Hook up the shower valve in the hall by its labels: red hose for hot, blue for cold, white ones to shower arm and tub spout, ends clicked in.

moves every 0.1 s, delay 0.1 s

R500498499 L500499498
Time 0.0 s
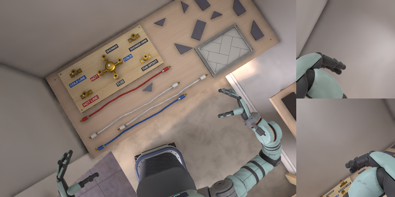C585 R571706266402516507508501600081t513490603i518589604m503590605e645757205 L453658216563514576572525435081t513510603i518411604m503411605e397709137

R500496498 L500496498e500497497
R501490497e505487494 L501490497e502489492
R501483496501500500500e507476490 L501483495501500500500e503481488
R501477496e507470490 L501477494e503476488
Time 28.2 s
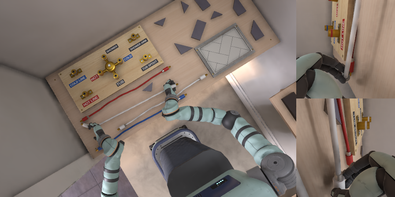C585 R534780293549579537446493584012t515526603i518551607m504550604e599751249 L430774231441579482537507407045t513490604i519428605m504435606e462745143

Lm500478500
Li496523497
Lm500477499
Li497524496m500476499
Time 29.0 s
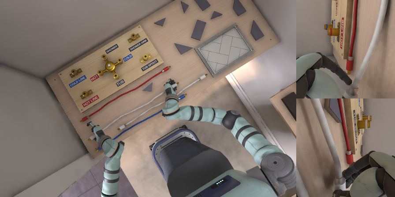C585 R534780294549579537447493584012t511526604i517551606m504551605e599751249 L431775230441579482537507407046t513490604i515451602m504412605e462745143

R501502499 L515505490i502481503m499518500
R501503500t501515495i500488496m500494497 L512508490i503485502m500512500
R502503500 L509510492
R502502500 L506508494i501497500m500502500e501500495
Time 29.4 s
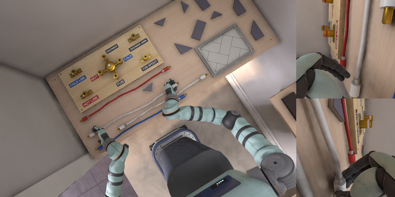C585 R535782294549579538447493584012t510526604i518550606m503551604e600751249 L436779226441579482537507407046t513490604i517433605m503430605e464747139

R502501500 L504505496
Rt503515495i499489496 L503502498
hold
hold
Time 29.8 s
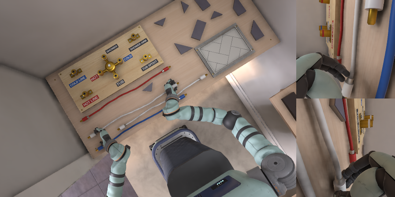C585 R535782294549579538447493584012t511525604i518550606m503551604e600751249 L437781225441579482537507408046t513490604i518431605m503431605e465748137

hold
R501501500t501508498i499494498m500497499 L500498500t500499500i500501500m500501500
Rt499500500i500501500m500500501 L500496501
R502502500t500499500m500501500 L500494501
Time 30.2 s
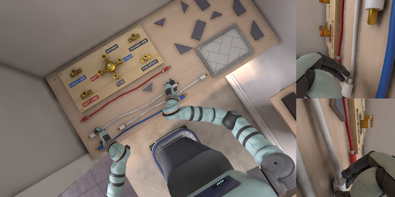C585 R535782294549579538447493584013t511524604i518550606m503550604e600751249 L437781225441579482537507408046t513490604i518432605m503432605e465748137

R502502500t500499500i500502500m500502500 L500493502
Rt500499499i500503500m500503499 L498493503500499500500
R501501499499499500500t500499500i501504500m500504500 L496494503500496500500
R500499498499497500500t501492500i501514500m500509501 L492495504500491500500
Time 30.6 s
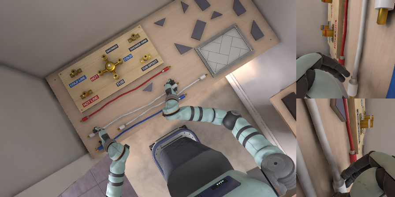C585 R535782294549579538446493584017t511522604i517551606m503553604e600751249 L436778226441579481539507408045t513489604i517432605m503432605e464747139

R500496497500496500500t502486500i501522498m500513501e504497506 L488495505500487500500
R500494497500496500500t502489501i500522498e504497506 L488495505500488501500
R500494498500497500500t501495500i499509499 L492496503500491501500
Rt501500500i499499500 L496497500500495500500
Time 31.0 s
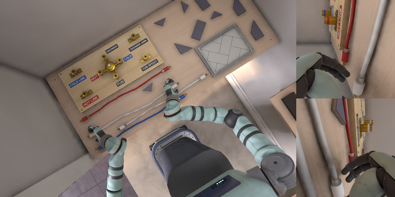C585 R534781293547579540442493581045t512511604i518571604m503565605e601750250 L430777228445579471554507416045t513489604i517432605m503432605e467750146

Ri500495501 L500498499500498500500
R501498499t500501500i500496501
hold
hold
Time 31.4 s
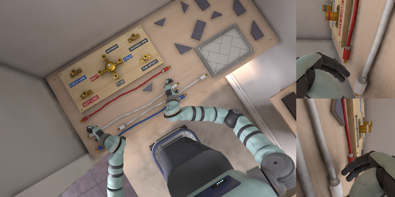C585 R534781293547579541441493581043t513512604i518567605m503566605e602750251 L430777227446579470556507418045t513489604i517432605m503432605e468750148

hold
hold
L501498500
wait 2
R501500499t500502500i500497500m500498500 L500502501500502500500t500497500i500503500m500503500
R501502499500499500500t500505500i500495500m500495500 L500506501500505500500t500495500i500505500m500505500
R501503498i500495500 L499509501500505501500t500495500m500505500
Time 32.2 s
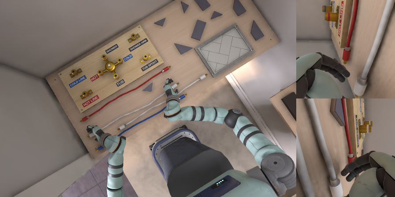C585 R534781293547579541441493581042t513512604i518567605m503566605e602750250 L430778228446579470555507417044t513489604i517433605m504433605e467750148

R501503498t500504500i500495500m500495500 L499511501500504501500t500496500i500505500m500505500
R501503499t500504500i500494500m500496500 L500509500t500496500i500505500m500505500
Rt500504500i500494500m500496500 L501505500t500496500m500505500
R501501499i500494500m500496500 Lt500496500i500504500m500505500
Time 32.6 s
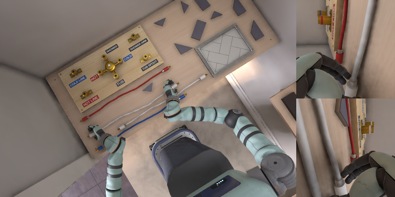C585 R534783293546579541441493580032t512516604i517561606m503560605e602750250 L429783229444578473550507414032t513484604i517439605m504439605e466749146

Rt500504500i500493499m500496500 Lt501496500i501505500m500505500
Rt500504500i501492499m500496500 Lt501496500m500505500
Rt500504500m500496500 Lt501496500i501505500m500505500
Rt500504500m500495500 L501501499500500499500t501496500i501506500m500505500
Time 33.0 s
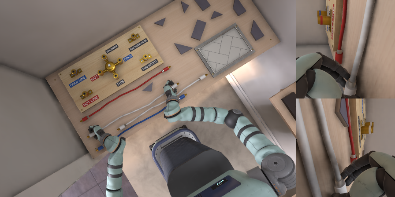C585 R534783293546579541441493580024t512521604i517558606m503555605e602750250 L429783229443578474550507414025t512480604i517441606m504445605e466749146

R502501499499499500500t500504500i501493499m500495500 Lt500496500i501506500m500505500
Rt500504500m500495500 Lt500496500i501507499m500505500
Rt500499500i500493500m501500500 Lt500501500i501509499m500501500
Rm500501500 Lt500501500i500509499m500500499
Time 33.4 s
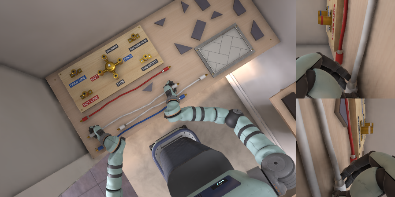C585 R534783293545579542440492580017t513524605i518555606m503551606e602750251 L429783229444578474550508414019t513477605i517442606m504449606e466749146

R501501500i500493500 L502501499i500509499
R501498500498501502500i500490499 L504497501501500497500i500510499
R500493500497501505500i501490499 L506492504503500495500i501509499
R498485502495501509500t500504499i500495498m500498499 L510484509505500491500t500498499i501503499e498497505
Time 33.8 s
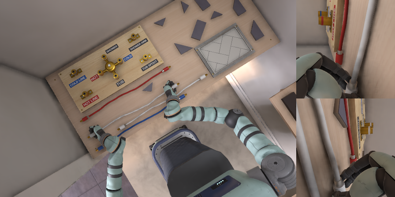C585 R533782293545580540441493580017t512522605i517551607m503552606e602750250 L430782229445580475550508414017t512479605i517449606m504449605e466749146

R496479503493501513500t501511498i500495498m500497499 L513479512507500488500t501490498i500504498m500502500
R494477504493502514500t502512498 L513477515509500487500t502483496i499507497m500504499
R493478506493502515500t503513497i499494497m500497499 L512478518509500486500t502481495i499510496m500505498
R491479508492502515500t503512497i499491497 L512478520509500486500i499512496
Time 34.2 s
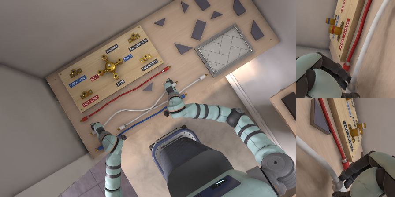C585 R531775294531590532444490582015t512523604i518549606m503551605e604750252 L434775235459590484552508415014t513477604i518450606m503450605e466749149

R490480509492501515500t503513496i499490496m501496498e500493509 L512478521509500486500i499513495m500505498
R489480510493501515500t503515496i499489496e500492510 L512479523509500486500
R489480511493502515500t503516495i499488495m501496498e498492508 L512480524509500486500
R488480511493502515500i499487495m500496498 L512480525509499486500
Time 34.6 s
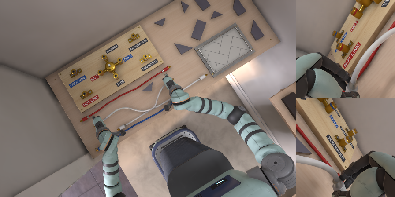C585 R525767297509598520448488585014t512524604i518549606m504550605e604747255 L440767245480598497554508416013t513476604i517451606m503451605e467748156

R488481512493502515500t503517494i499488495 L512481526510499486500
R487483512493502515500 L512483526510500486500
R487484512493502516500 L512484527509500486500
R487485513493502516500 L511484527509500486500
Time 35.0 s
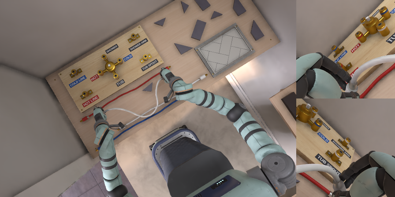C585 R518759303487599508454487588013t512524604i517549606m503550604e602744257 L445759258501599511556508418013t512476604i517451606m503451605e468746165

R487486513493501515500 L512486526510500486500
R488489512493501515500 L511488525510500486500
R488491512493502515500 L511491525509500486500
R489493511493502515500 L511493524509500487500
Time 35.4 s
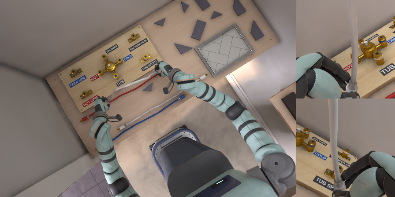C585 R511754308465594497458487590013t512524604i517550606m503550604e600742259 L451754270523594525558507419013t512476604i517451606m503451605e470743174

R489495510492502516500 L510495522510500487500
R490498509493502515500 L510497520510499486500
R491501508493502515500 L509500519509499486500
R492504507493502515500 L509503517509500487500
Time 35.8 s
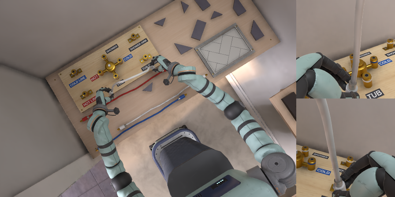C585 R504752313442580487464490593013t512524604i517550606m503550604e598741259 L456752283544581539560506420013t512476604i517451606m503451605e474742181

R494505506493502514500 L508505513509500488500
R496504503495501511500 L506505509507499490500
R498502501497501507500 L504503505504499494500
L503500501502500497500
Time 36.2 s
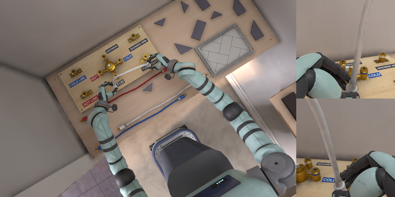C585 R501754316429567481468493594013t513524604i517550606m503550604e598743258 L459754289556568547561505421013t512476604i517451606m503451605e476742182

R501499499
hold
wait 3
R500498498
hold
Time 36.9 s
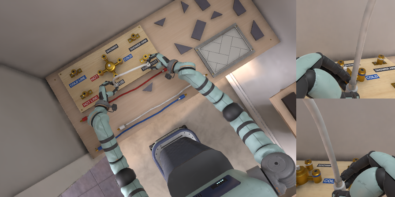C585 R501755316427566481469493595013t513524604i517550606m503550604e598743257 L459754289557566548561505421013t512476604i517451606m503451605e477743183

R501498498
hold
hold
B501500500
B507497502
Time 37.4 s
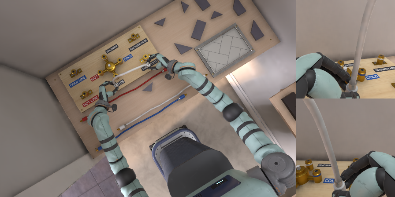C585 R501755316427566481469493595013t513524604i517550606m503550604e598743257 L459754289557566548561505421013t512476604i517451606m503451605e477743183

B518492504
B530487507
B541483510
B549480512
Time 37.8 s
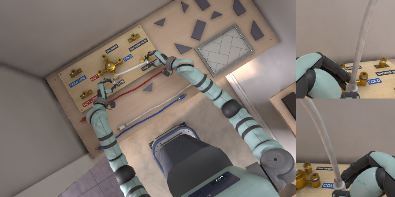C585 R497754323427566480467492594013t512524604i517550606m503550604e594743271 L456754296557566550562505422013t512476604i517451606m503451605e474742194

B553478512
B553477512
B550479512
L502496495 B545482511
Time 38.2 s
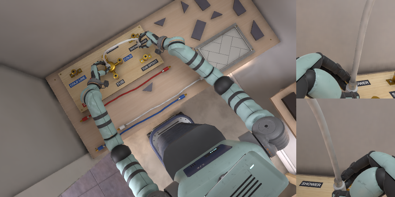C585 R488755345428566477464493593013t513524604i517550606m503550604e588743291 L448755317555566551565504424013t512476604i517451606m503451605e471742210

Lt503483495m501506498 B536485509
B524489506
B512495503
hold
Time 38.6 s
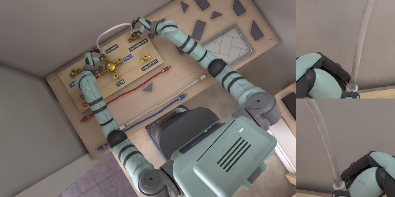C585 R480755361429566475461493592013t513524604i517550606m503550604e582743309 L441755331554566552567504426013t513476605i517451606m504451605e466743225

hold
hold
hold
hold
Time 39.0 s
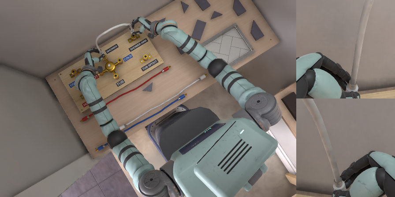C585 R480754359429566475461492592013t513524604i517550606m503550604e582743309 L441754329553566553567505426013t513476605i517451606m504451605e466743225

hold
hold
hold
hold
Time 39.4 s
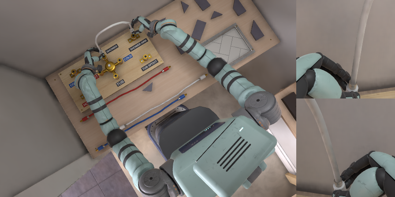C585 R480755360429566475461493592013t513524604i517550606m503550604e581743309 L440755330553566553567505426013t513476605i517451606m504451605e466743225

hold
hold
hold
hold
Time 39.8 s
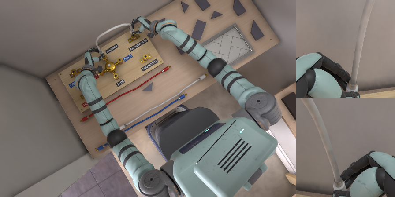C585 R480755360429566475461493592013t513524604i517550606m503550604e581743309 L441754330553566553567505426013t513476605i517451606m504451605e466743225

hold
hold
hold
hold
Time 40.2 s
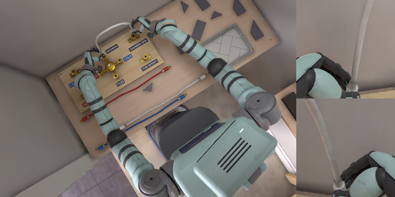C585 R480755360429566475461493592013t513524604i517550606m503550604e581743309 L441754330553566553567505426013t513476605i517451606m504451605e466743225

hold
R501501499498500501500 L501501499
R502505499496500502500 L501505499500500499500
R502509500495500502500 L500508499
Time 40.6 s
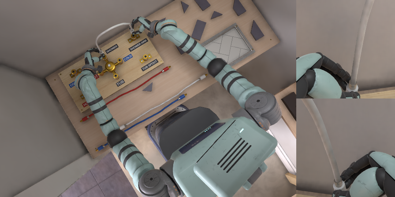C585 R480756360428564474461494592013t513524604i517550606m503550604e581743309 L441755330554566553567505426013t513476605i517451606m504451605e466743225

R502512500495500502500 L500510498500500499500
R502510499496500502500 L501510498
R502508499 L501508499501500499500
R501507499499500500500 L501506499
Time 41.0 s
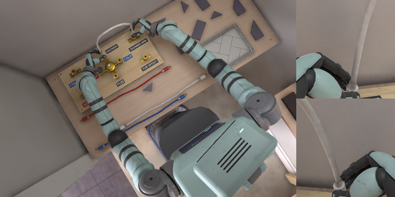C585 R481761360426560469461500592013t513524604i517550606m503550604e582744308 L440761330555564553567504426013t513476605i517451606m504451605e467744225

R501505499 L501505499t501483495i500511496m500505497
R501503499 L501503499
R501503499 L501502499
L501502500
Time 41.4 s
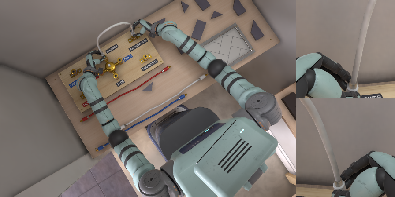C585 R481763360426560469461500592013t513525604i517550606m503550604e582744308 L440762330555564553567504426012t514476605i518451606m504452604e468744225

hold
hold
hold
hold
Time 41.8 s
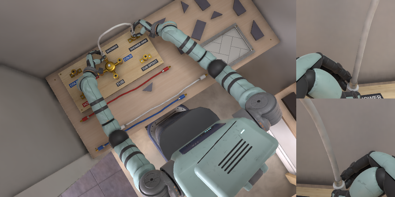C585 R481763360426560469461500592013t514525604i517550606m503550604e581744308 L440763330555564553567504426012t514476605i519451606m504452604e468744225

hold
hold
Rt500516496i500487496m500496499 Lt499483494
hold
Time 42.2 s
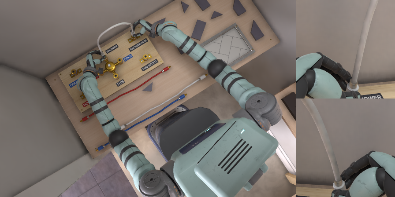C585 R481763360426560469461500592013t514525604i517550606m503550604e581744308 L440763330555564553567504426012t514476605i519451606m504452604e468744225

Rt501521493i500484494m500494498 Lt499478492i498515494m500506498
R500501499t503532485i498476489m501490496 L500501499t501467484i498523489m500510495
Rt504536480i498473486m501489494 Lt502463480i498526486m501511494
R500501499t504537480i496473486m501487494 L500502499t503462480m501513493
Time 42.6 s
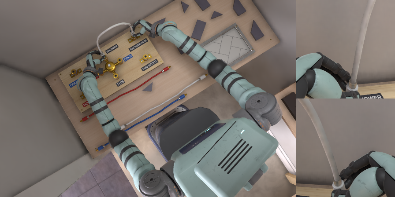C585 R481763360426560469461500592012t514525604i519549606m504549604e581744308 L440763330555564554567504426011t514475604i517451606m503452604e468744225

R500502499 L500503499i499527486
R500503498i497472485 L501503499
R499504498501500500500m499486493 L501505499500500501500
R499506499502500500500 L501508499501500502500
